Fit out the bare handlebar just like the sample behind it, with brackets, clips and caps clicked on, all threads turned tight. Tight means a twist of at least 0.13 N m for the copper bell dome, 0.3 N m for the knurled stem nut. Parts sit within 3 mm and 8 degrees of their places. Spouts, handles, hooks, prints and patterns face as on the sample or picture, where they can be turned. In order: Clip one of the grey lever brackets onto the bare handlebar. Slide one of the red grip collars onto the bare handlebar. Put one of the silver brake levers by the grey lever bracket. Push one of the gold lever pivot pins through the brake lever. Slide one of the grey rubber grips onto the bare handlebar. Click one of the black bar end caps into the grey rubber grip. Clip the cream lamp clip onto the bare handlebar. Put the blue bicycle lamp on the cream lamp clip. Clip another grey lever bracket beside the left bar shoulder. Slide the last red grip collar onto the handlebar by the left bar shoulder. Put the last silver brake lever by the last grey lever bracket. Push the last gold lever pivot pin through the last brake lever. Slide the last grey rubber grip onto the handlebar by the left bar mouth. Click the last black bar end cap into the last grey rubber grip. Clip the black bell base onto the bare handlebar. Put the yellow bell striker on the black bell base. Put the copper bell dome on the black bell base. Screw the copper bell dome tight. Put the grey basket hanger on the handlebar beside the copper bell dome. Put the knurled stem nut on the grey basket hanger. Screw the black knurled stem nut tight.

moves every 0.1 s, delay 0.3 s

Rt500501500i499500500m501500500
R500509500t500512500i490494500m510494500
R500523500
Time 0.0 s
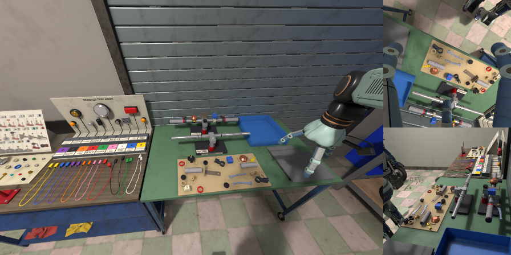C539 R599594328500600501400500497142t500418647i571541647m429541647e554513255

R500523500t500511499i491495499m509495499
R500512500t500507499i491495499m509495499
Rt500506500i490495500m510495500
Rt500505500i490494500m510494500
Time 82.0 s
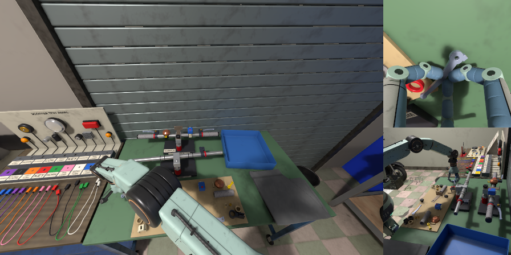C539 R413679333508600505444501583009t500485633i508507632m490507631e476582288

hold
hold
hold
Rt500501500i500499500m500499500
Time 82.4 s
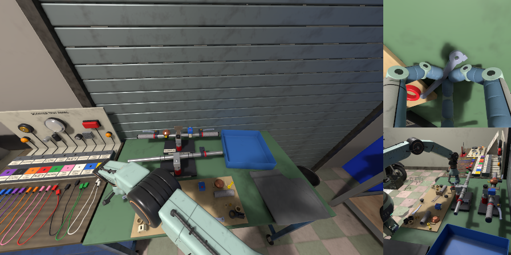C539 R413685333508600505444501583009t500485633i508507632m490506631e476585289

Rt500499500i501501500m499501500
Rt500496500i503502500m497502500
hold
Rt500498500
R501501501t500501500i504501501m498501501
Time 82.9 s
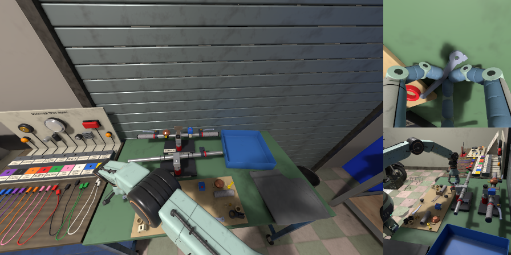C539 R413685333508600505444500583010t500484633i508507632m490507631e476585289

R510501508m498500501
R517502514i504500501m498500501
R513501511m498500501
R505500504
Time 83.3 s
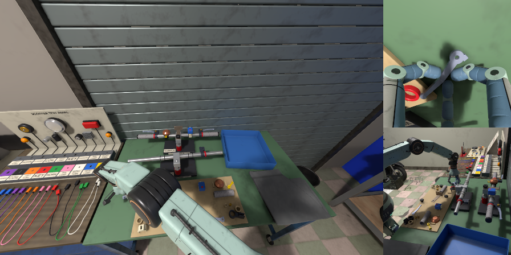C539 R414685334508600505444500583016t500482633i512509632m487508631e476585289

hold
hold
Rt500505500i496498500m504498500
hold
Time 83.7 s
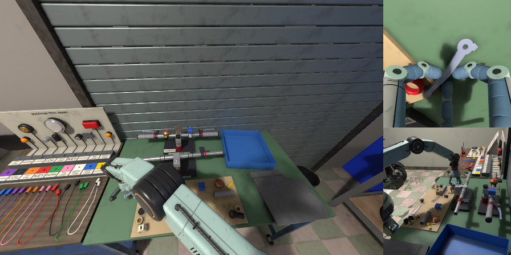C539 R418685337508600505444500583018t500482633i515509633m486508632e478583291

Rt500505500i495497500m504498500
Rt500500499i499499499m501499499
Rt500502497i497498497m503498497
Rt500504496i495496495m505496495
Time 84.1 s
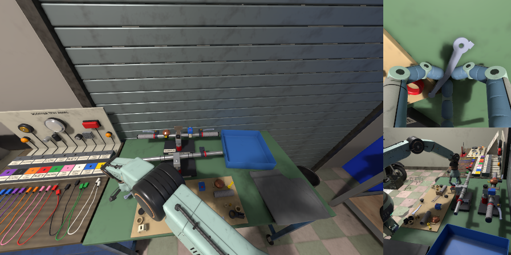C539 R418685337508600505444500583013t500486633i513508633m488507633e478583292

R500499500t500505497
R500496500m504497498
R500492500m502497499
R500487500i497497498
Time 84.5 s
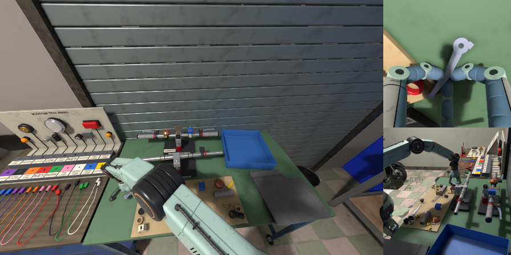C539 R418685337508600505444500583010t500486632i511507631m490506631e478583292

R500485500
R500489500
hold
hold
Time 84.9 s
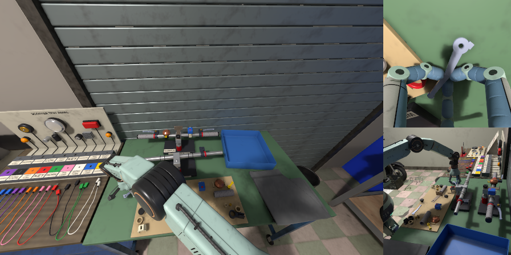C539 R418681337508600505444500583009t500486632i510507631m491506631e479581291

hold
R502483502t500505497i498496498
R507466505
R520462514500502500500
R534466524501503501500
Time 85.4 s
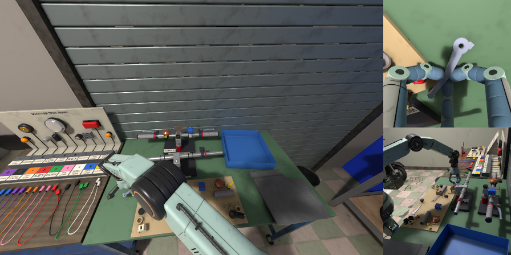C539 R418679337508600505444500583009t500486632i510507631m491506631e479579291

R543471530501503501500
R545475531501504501500
R545477531501505501500i498496498m501496499
R545477532501505501500
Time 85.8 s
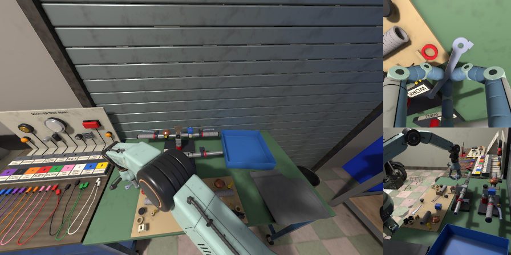C539 R427665343507600506446499584009t500486632i510506631m491506631e486567293

R545477531502505501500
R545478531502505502500
R546483531502506502500
R549489530501506502500
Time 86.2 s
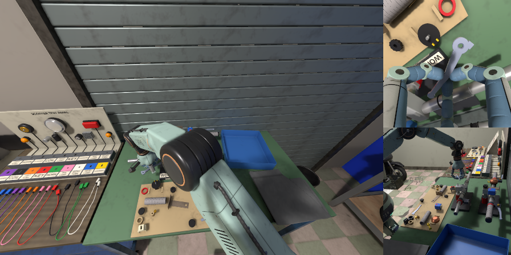C539 R446654357505600507451497587009t500486632i510506631m490506631e499555297

R551496529501506502500
R552501528502505502500
R552505527502505502500
R552505527502506502500
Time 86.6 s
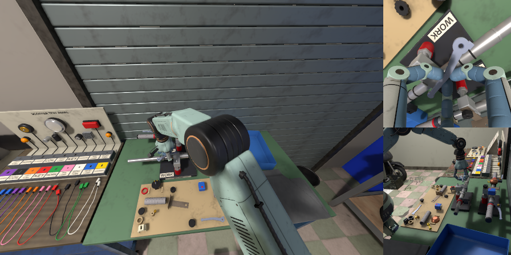C539 R467647370502600509459493591009t500486632i510506631m490506631e512549300

R553505528502506501500
R553505528501505501500
R553505528501504502500
R553506528501504502500i499496499m500496499
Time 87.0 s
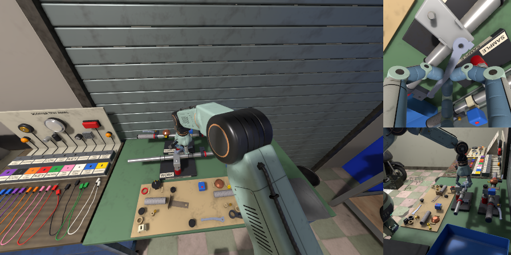C539 R487648381500599511466490593009t500486632i510506631m490506631e523547305

R551507527501504501500
R547509525502503501500
R534516518501502501500
R519521510
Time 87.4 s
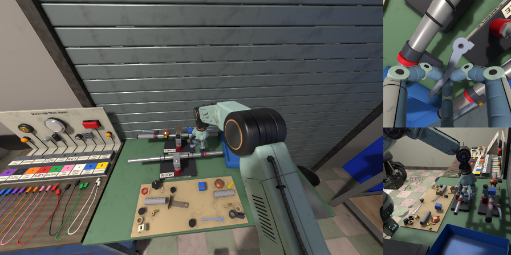C539 R513650395498599513474487596009t500486632i511506631m490506631e534551311

R507515504501501500500
R502505501
hold
hold
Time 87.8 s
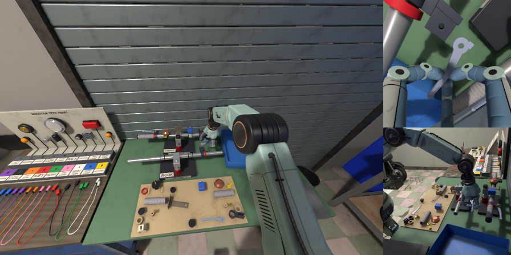C539 R528657403497599513477486596009t500486632i511506632m490506631e540558316

R499500496498499499500
R499500492497499499500
R500500491
R501500493499500500500
